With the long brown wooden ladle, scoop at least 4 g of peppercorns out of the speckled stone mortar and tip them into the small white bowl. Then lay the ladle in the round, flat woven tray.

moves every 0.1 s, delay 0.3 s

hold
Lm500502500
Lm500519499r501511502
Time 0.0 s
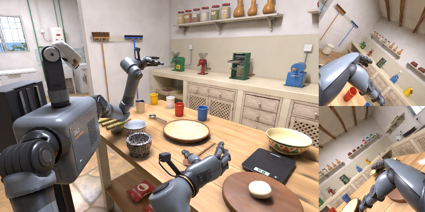C519 R532583375510513599598483492096t517487622i529606624m506607625r482607621e432634321 L498528535596514525523511403096t517513622i529394623m506393625r482393621e435608525

Lm500544486r504542495
Li500501500m500555464r505563468
Lm500541458r504551450
Lm500518470r501523457
hold
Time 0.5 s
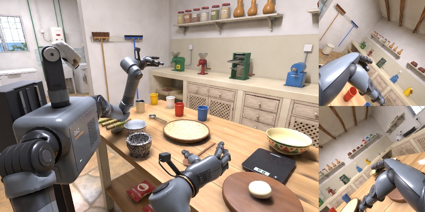C519 R531583375511513599598483492096t517487622i529606624m506607625r482607621e432634321 L498528535596514525523511403085t517513622i529394624m506428617r485423620e435608525

Lm500501494r500501493
Lm500500495r500499495
R500498500 L500498500
R500492500e500492500 L500492500e500492500
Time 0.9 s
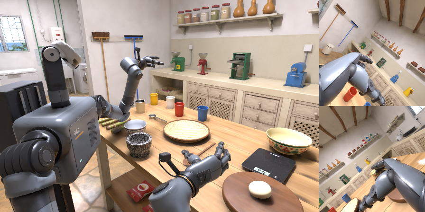C519 R531583375511513599598483492096t517487622i529606624m506607625r482607621e432634321 L498528535596514525523511403071t517513622i529395624m506456579r487461571e435608525

R500483500e500483500 L500484500e500484500
R499476500e501478499 L499476500e501477500
R499474500e502477498 L499474500e503475501
R500476500e501478499 L500475500e502475501
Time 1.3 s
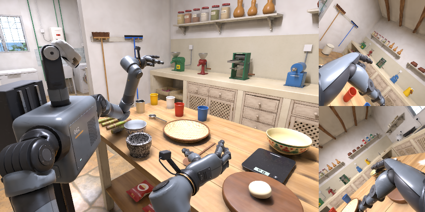C519 R532581375510513599598483492096t517487622i529606624m506607625r482607621e432633320 L498526535596514525523511403071t517513622i529395624m506456575r487460567e435607525

R500480500e500479500 L500479499e500479500
R500481500e499480500 L500480500e499480500
R500480500e500480500 L500480500e499480500
R500479499e500479500 L499479500e500479500
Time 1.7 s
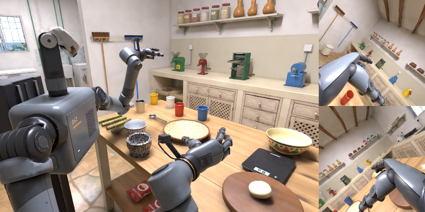C519 R531570375510513599598483492096t517487622i529606624m506607625r482607621e433623320 L498515535596514525523511403071t517513622i529395624m506456575r487460567e436596525

R500480499e499479501 L500480500e500480499
R500485500e497481503 L500484500e496484498
R500492500e497489502 Le496492498
hold
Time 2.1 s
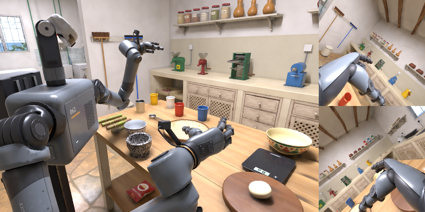C519 R532561375510513599598483492096t517487622i529606624m506607625r482607621e433614320 L498506535596514525523511403071t517513622i529395624m506456575r487460567e436587525

hold
L501499500
hold
L500499499t500498500i499504501
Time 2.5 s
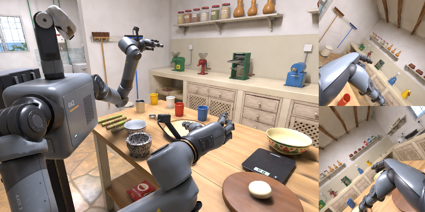C519 R531558375511513599598483492096t517487622i529606624m506607625r482607621e432609321 L498504535596514525523511403071t517513622i529395624m506456575r487460567e435584525

L507500496501502501500t500493502i499512502
L518501493502505502500t500488502i499516499
L532503487504509503500t500486501i499513496
L543505481505513503500i499511489e503498500
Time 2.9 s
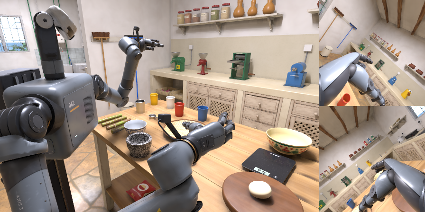C519 R531558375510513599598483492096t517487622i529606624m506607625r482607621e432609321 L498503534596514524523511403069t517512622i529398624m506456575r487460567e435583525

L547507478506515504500i499511486e503497501
L547508477506515504500t500497495i499511489e505496500
L546509475506516504500t500493490i499510495e507496499
L545511474506516504500t500489485i499509499e507496499
